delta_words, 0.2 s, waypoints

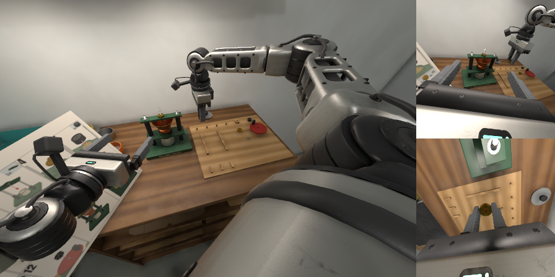R -27 340 483, 0 100 0, -27 0 96, 26. L -208 260 260, 10 17 98, 99 0 -10, 106. Base. Head -44 44. Camera 501, 0 69 72, 100 0 0

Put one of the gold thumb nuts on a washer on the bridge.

R left 36 up 24 away 2 ccw 8 close 26 L right 0 B500500500
